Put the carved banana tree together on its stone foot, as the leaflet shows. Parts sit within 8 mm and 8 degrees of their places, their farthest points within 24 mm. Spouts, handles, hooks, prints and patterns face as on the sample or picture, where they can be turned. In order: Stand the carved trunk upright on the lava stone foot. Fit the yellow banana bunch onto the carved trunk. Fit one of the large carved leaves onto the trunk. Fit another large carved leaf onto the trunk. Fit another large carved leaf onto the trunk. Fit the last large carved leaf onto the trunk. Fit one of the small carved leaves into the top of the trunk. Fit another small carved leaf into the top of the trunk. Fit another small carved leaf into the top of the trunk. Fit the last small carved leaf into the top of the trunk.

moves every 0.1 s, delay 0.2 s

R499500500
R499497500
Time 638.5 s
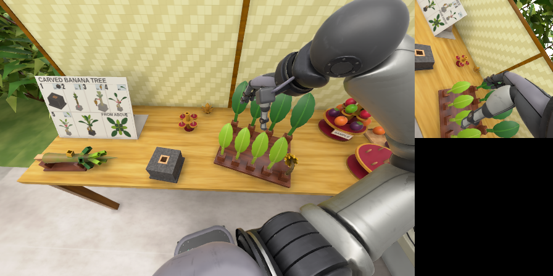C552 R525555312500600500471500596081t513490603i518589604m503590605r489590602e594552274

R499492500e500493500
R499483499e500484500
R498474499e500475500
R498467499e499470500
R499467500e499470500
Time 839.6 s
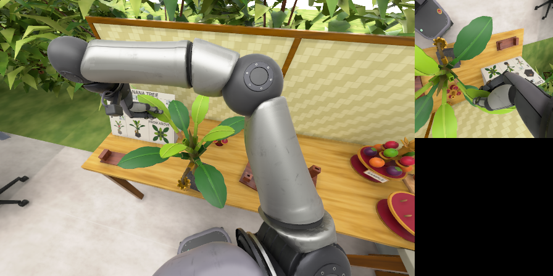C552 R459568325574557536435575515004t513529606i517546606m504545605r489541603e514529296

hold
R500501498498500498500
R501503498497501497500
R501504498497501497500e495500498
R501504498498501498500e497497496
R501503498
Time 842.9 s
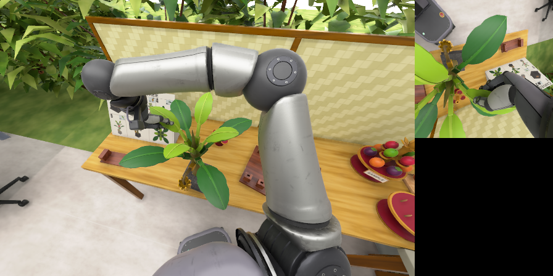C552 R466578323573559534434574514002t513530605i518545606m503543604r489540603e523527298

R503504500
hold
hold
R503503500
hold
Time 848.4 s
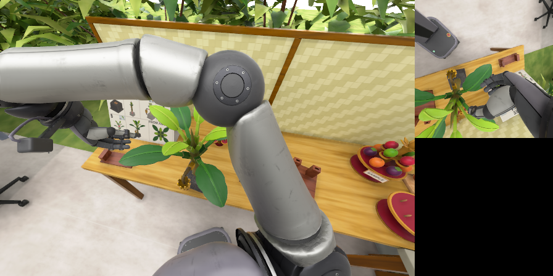C552 R448567298576560526436576509046t512510605i518569605m503568605r490569602e503524285

hold
hold
hold
hold
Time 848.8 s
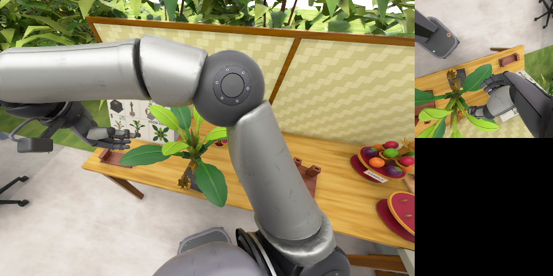C552 R448567298575560526436576509046t512510605i518569605m503568605r490569602e503524286

done
